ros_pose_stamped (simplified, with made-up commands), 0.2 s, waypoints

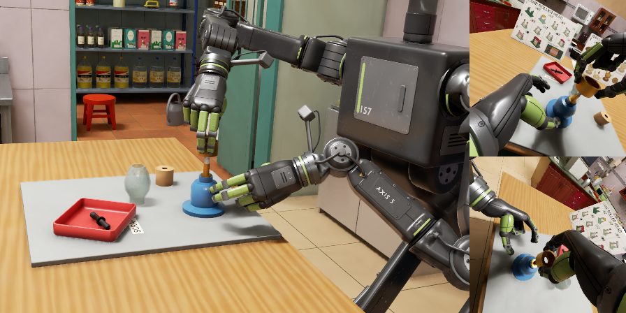R 475 -94 151, 3 -2 -100, 65 76 1, 34, tips 15 22 124, 23 70 125, 6 72 125, -10 43 56, -22 42 51. L 459 -32 77, 30 -81 -50, -94 -34 0, 69, tips 15 -6 124, 24 -90 125, 6 -90 125, -10 -40 66, -22 -40 60. Base. Camera 1033 852 459, -52 -80 -29, -85 53 7
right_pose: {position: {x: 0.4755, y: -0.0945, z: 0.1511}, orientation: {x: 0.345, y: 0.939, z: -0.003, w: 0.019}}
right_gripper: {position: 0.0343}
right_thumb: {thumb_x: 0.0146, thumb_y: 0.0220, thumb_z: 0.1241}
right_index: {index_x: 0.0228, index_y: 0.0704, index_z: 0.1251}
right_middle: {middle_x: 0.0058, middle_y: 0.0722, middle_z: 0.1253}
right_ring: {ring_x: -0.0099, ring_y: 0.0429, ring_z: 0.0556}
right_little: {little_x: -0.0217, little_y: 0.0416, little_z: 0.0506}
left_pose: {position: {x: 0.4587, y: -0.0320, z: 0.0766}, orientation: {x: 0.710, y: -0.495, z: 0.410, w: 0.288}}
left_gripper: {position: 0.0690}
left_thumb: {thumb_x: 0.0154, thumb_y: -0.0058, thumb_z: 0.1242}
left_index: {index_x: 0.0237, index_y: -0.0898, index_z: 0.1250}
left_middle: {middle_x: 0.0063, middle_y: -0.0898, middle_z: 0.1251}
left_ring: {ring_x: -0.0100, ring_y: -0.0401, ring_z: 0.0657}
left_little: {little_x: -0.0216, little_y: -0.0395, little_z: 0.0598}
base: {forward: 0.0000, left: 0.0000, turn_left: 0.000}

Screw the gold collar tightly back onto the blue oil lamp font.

right_pose: {position: {x: 0.4760, y: -0.0950, z: 0.1420}, orientation: {x: 0.345, y: 0.939, z: -0.003, w: 0.016}}
right_gripper: {position: 0.0200}
right_thumb: {thumb_x: 0.0184, thumb_y: 0.0570, thumb_z: 0.1120}
right_index: {index_x: 0.0206, index_y: 0.0512, index_z: 0.1191}
right_middle: {middle_x: 0.0054, middle_y: 0.0551, middle_z: 0.1183}
right_ring: {ring_x: -0.0101, ring_y: 0.0423, ring_z: 0.0562}
right_little: {little_x: -0.0213, little_y: 0.0416, little_z: 0.0506}
left_pose: {position: {x: 0.4644, y: -0.0559, z: 0.0622}, orientation: {x: 0.708, y: -0.497, z: 0.411, w: 0.287}}
left_gripper: {position: 0.0663}
left_thumb: {thumb_x: 0.0154, thumb_y: -0.0065, thumb_z: 0.1242}
left_index: {index_x: 0.0237, index_y: -0.0871, index_z: 0.1252}
left_middle: {middle_x: 0.0063, middle_y: -0.0883, middle_z: 0.1251}
left_ring: {ring_x: -0.0100, ring_y: -0.0402, ring_z: 0.0658}
left_little: {little_x: -0.0215, little_y: -0.0385, little_z: 0.0598}
base: {forward: -0.0001, left: 0.0000, turn_left: 0.000}
